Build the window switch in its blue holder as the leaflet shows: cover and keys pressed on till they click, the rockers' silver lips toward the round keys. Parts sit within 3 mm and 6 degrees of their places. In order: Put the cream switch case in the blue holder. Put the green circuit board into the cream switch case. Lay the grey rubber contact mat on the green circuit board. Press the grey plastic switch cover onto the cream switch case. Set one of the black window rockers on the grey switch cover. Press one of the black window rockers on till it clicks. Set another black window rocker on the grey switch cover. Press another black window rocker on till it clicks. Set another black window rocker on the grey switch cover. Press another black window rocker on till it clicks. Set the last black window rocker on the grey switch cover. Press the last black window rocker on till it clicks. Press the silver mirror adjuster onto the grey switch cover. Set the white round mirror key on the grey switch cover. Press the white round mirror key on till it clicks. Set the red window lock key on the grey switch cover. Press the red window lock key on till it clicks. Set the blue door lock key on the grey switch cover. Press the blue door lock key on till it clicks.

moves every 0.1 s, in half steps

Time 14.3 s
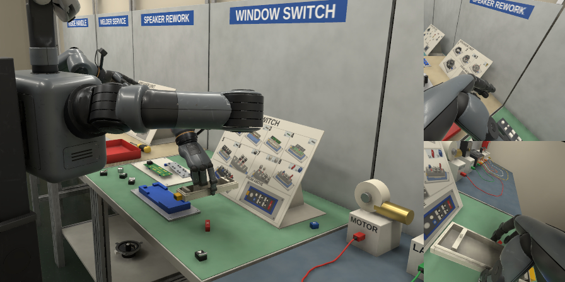C515 R496607521513599506538500407033t517511624i526577625m506545564r486543557e516540468 L429551628585553502504498400096t517513622i529394623m506393625r482393621e309564593

R455500532500554503500e503498566
R455500532500554503500e499494558 Le499500502
R457500533500554503500e496486551
R458502532500554503500e495486545 Le502500501
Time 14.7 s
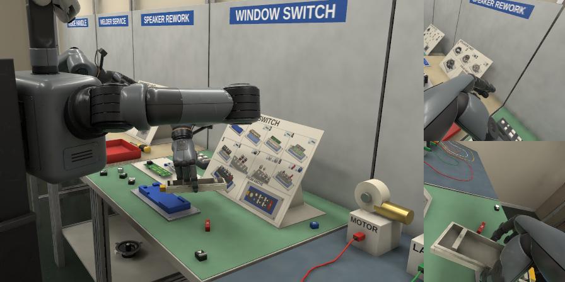C515 R486607528514599500497500400033t517511624i526577625m506545564r486543557e516539481 L429552628585553502504498400096t517513622i529394623m506393625r482393621e309564593

R458502532502554501500e493482541
R458504532502554501500e495496531 Le498504499
R458504532502554501500
R458506532500554503500
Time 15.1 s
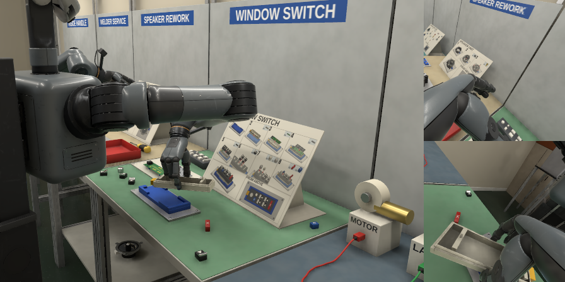C515 R477608535514599494458501409033t517511624i526577625m506545564r486543557e515538489 L429552628585553502504498400096t517513622i529394623m506393625r482393621e309564593

R458506532503554502500
R458510532503554502500
R461512531502554501500
R463514528502550501500
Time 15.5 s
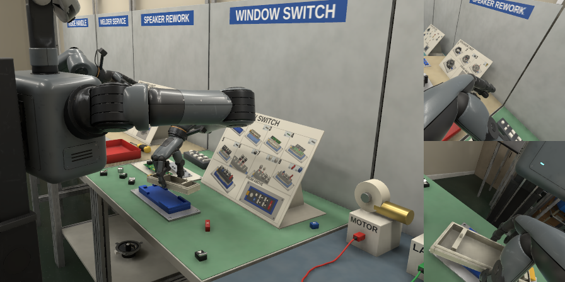C515 R467610542510599489422501438033t517511624i526577625m506545564r486543557e514542491 L429551628585553502504498400096t517513622i529394623m506393625r482393621e309564593

R468516524503544502500
R472520522503534502500
R476524517502522501500
R485516511502512501500
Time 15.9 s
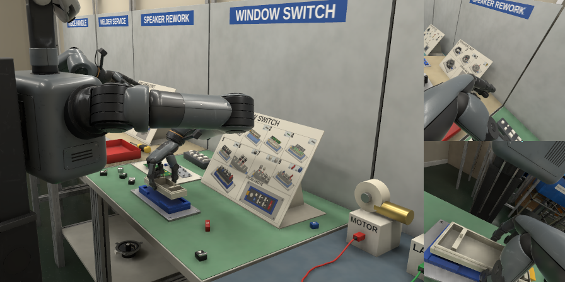C515 R461615546507599487410501456033t517511624i526577625m506545564r486543557e514546491 L429551628585553502504498400096t517513622i529394623m506393625r482393621e309564593

hold
hold
hold
R500506493502498504500
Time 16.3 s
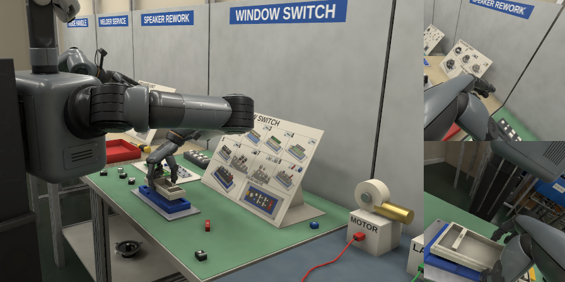C515 R461615547506599488410501457033t517511624i526577625m506545564r486543557e514547491 L429551628585553502504498400096t517513622i529394624m506393625r482393621e309564593

R500510490501498508500
R500512493
R500512497
R498514499
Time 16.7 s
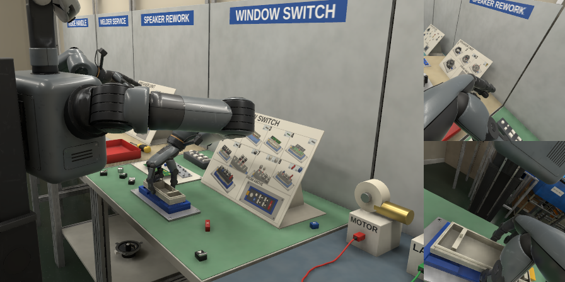C515 R461618545503599488410498457033t517511624i526577625m506545564r486543557e514548490 L429551628585553502504498400096t517513622i529394624m506393625r482393621e309564593

R499514502
R500514500
R500510500
R501508498
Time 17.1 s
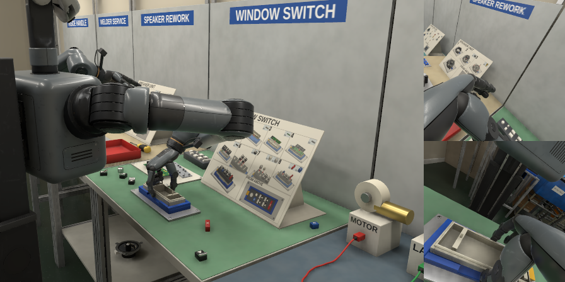C515 R461620546503599489410498457033t517511623i526577625m506545564r486543557e514550490 L428551628585553502504498400096t517513622i529394623m506393625r482393621e309564593

R501504498502500501500
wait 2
Rt502510500i499490499
R498502499t500501500i500499500
Rt500499500i500501500
Rt500499500i500502500
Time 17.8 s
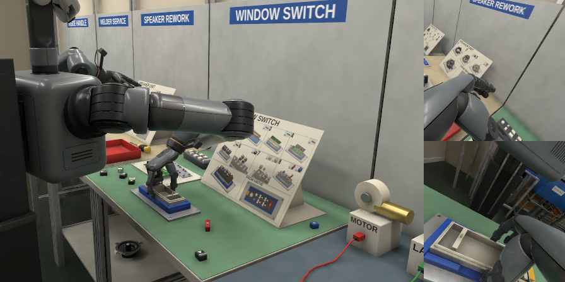C515 R461621546503599489410498457036t516509624i526578625m506545564r486543557e514550490 L429551628585553502504498400096t517513622i529394623m506393625r482393621e309564593

Rt500499500i500502500
R500498500t500498500i500503500
R500490500t501493500i501509500m500499504r500499504
R500480500m500499507r500499505
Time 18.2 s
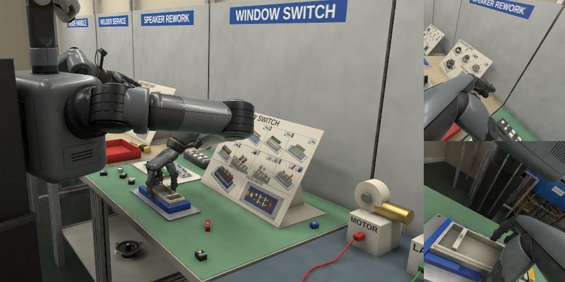C515 R461620546503599489410498457040t516506624i527582625m506545564r486543557e514550490 L429552628585553502504498400096t517513622i529394623m506393625r482393621e309564593

R500472500t500497500m500498507r500499505
R500468500t500501500m500500506r500499505
R500478500m500500504r500499505
Rm500501503r500499504
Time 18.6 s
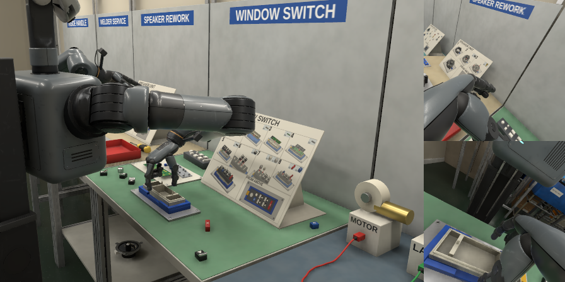C515 R461614546503599489410498457045t517504624i527588625m506543573r487541564e515547489 L429551628585553502504498400096t517513622i529394623m506393625r482393621e309564593

Rt500501500
hold
Rm500500501
Lm500507500r500502500
Lm500533495r502520501
